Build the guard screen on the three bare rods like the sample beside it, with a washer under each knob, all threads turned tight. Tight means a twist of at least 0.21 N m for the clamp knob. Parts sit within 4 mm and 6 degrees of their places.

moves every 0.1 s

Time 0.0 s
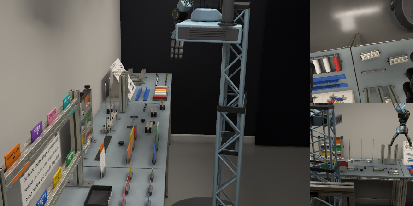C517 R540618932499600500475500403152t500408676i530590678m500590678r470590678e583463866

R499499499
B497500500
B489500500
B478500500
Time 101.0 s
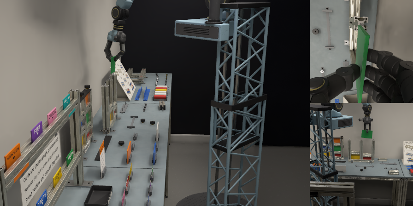C517 R435611851482598502402482506001t500487676i530512679m500512678r470511678e497442824

R520502478
R513502484499500501500
R506502491
hold
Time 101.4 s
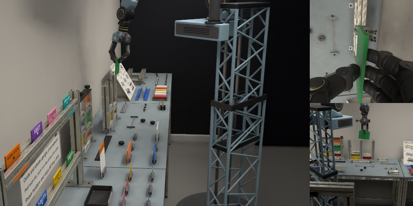C517 R441612844481598501402481506001t500487676i530512679m500512678r470511678e500439824

hold
hold
R494499506502499498500
R487500512504499497500
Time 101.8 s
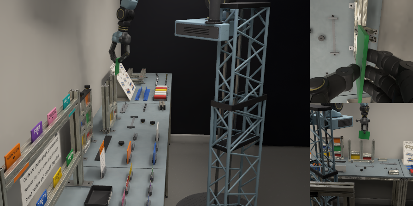C517 R441612845482598502402482506001t500487676i530512679m500512678r470511678e499440823

R478503518506500495500
R473506521507500494500
R477509515505499496500
R486512506
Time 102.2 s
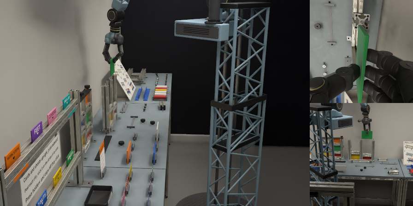C517 R431614852489599509401488504001t500487676i530512679m500512678r470511678e489447813

R496512502
R499511501
R500510500
R500509499
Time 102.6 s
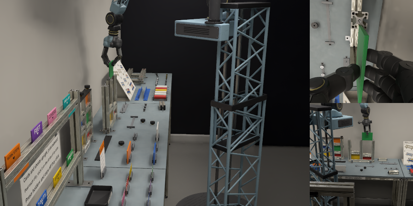C517 R429619853489599510401488503001t500487676i530512679m500512678r470511678e486451814

R500508500
R500507500
R501505500
hold
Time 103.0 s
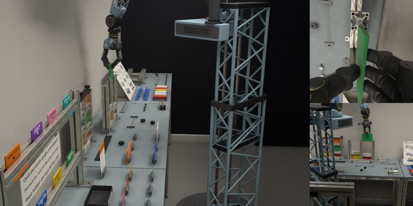C517 R429622853488599510401488503001t500487676i530512679m500512678r470511678e485453815

hold
hold
R500507500500500501500
R500517501499500503500
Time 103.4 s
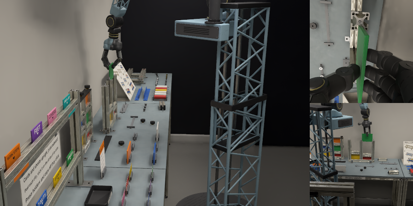C517 R429623853488599510401488503001t500487676i530512679m500512678r470511678e484454815

R501529501498500504500
R501535501497500505500
R502539500496499506500
R501540500496499506500
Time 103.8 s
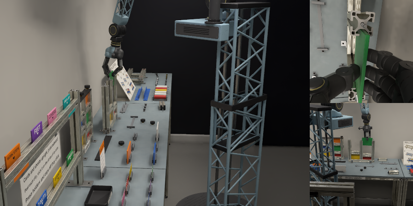C517 R429638853482598506402482504001t500487676i530512679m500512678r470511678e484464828

R501540500496499506500
R501540500496500506500
R501538499497500505500t500510496i500491496r500494498
R501535499498500504500
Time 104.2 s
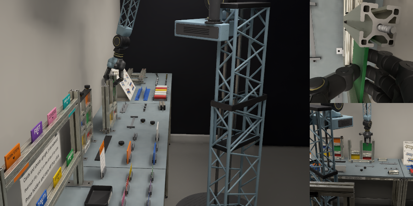C517 R430655853475597502403475504001t500487676i530512679m500512678r470511678e485479843

R500526499
R500518499
R500513499
R500511499t500507497i500493497m500495498r500495498
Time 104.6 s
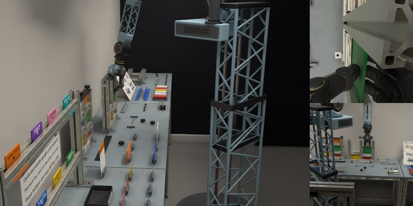C517 R430664853474596502404473504001t500487676i530512679m500512678r470511678e485488847

R500506499t500502499i500498499m500498499r500498499
R500502499t500499500i500501500m500501500r500501500
hold
Rt500499500i500501500m500501500r500501500
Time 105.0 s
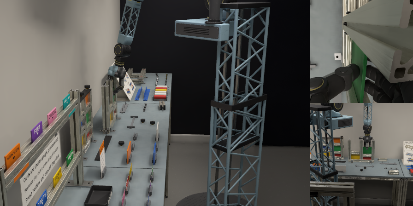C517 R430665853473596501404473504004t500486676i530514679m500513678r470513678e485489848

Ri500501500m500501500r500501500
Rt500497500i500503500m500503500r500503500
Rt500494500i500505500m500505500r500505500
Rt500494500i500504499r500505500
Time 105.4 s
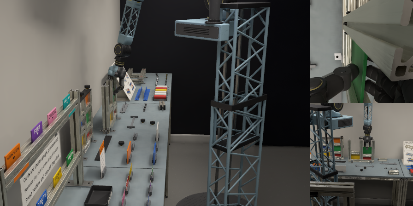C517 R430665853473596501404473504010t500483676i530516679m500516678r470515678e485489848

Rt500496500
Rm500501500
hold
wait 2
R501489500
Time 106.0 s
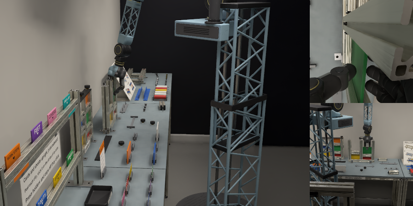C517 R430666853473596501404473504016t500479676i530519678m500519678r470519678e485489848

R504479500
R520473499
R540475497t500498500i500502500m500502500r500502500
R554481498500499500500t500495500i500505500m500505500r500505500
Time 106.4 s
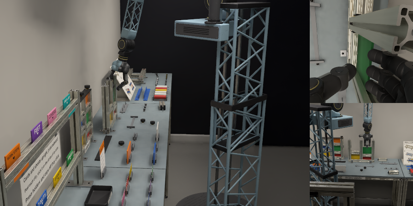C517 R438656852473596501404473504017t500479676i530519678m500519678r470519678e490478850

R560489501t500492500i500508500m500508500r500508500
R554502513499496501500t500489500i500510500m500510500r500510500
R545513526499494502500t500488500i500511500m500511500r500511500
R540522537499494502500t500489500i500510500m500511500r500510500
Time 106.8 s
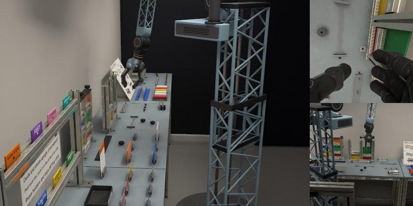C517 R461655858471596500404471499037t500469676i530529678m500529678r470529678e506477866

R539525543500496502500i500507500m500507500r500507500
R539526543
R539526544500499501500
R539526546
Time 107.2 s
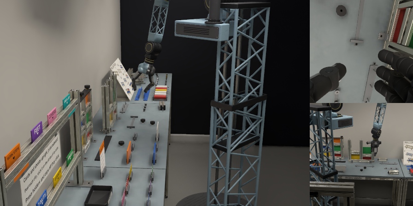C517 R477666876470595499405469495051t500462676i530536678m500536678r470536678e525488885

R540527546
R539527544
R539526544500499500500
R539526544
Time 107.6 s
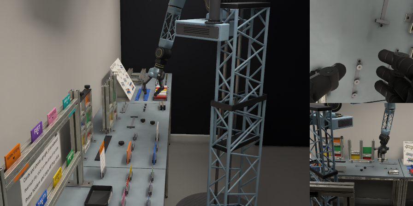C517 R493678895469595498405469494051t500461676i530536678m500536678r470536678e547501897

R539526545
R538526544
R536524542
R530519533
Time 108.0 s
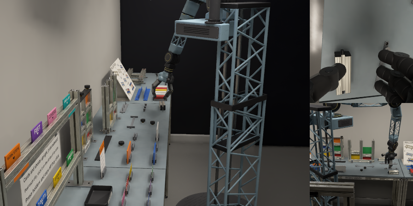C517 R509689914469595498405469494051t500461676i530536678m500536678r470536678e570515904

R520513523
R510507512
R503503504
hold
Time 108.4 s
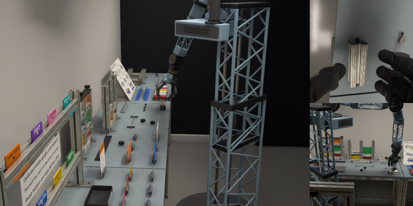C517 R515693921469595498405469494051t500461676i530536678m500536678r470536678e578521904

hold
R496506505
R493514510
R493522510
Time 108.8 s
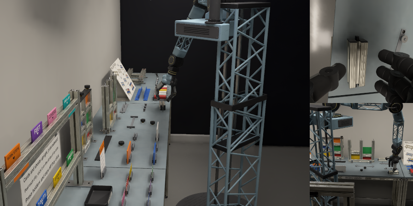C517 R513696923469595498405469494051t500461676i530536678m500536678r470536678e577524904

R496525508
R498524504
R499519501t500502500i500498500m500498500r500498500
R500511500t500506500i500495500m500494500r500494500
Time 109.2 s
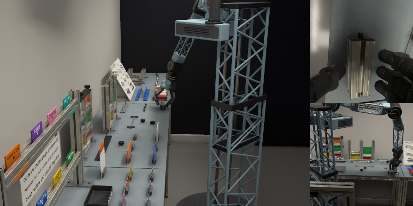C517 R512706925469595498405469494051t500462676i530536678m500536678r470536678e577535903

R500504500t500509500i500491500m500491500r500491500
Rt500511500i500489500m500489500r500489500
Rt500505500i500495500m500495500r500494500
Rt500501500i500500499m500499500r500499500
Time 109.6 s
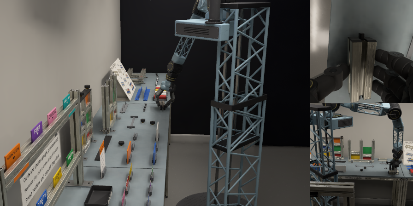C517 R512707925469595498405469494036t500468677i530528679m500528679r470528679e577536903

Rt500513496i500495498m500494498r500494498
Rt500524491i500488497m500488496r500488496
R500498500t500532486i500483495m500483494r500483494
R500491500t500530487
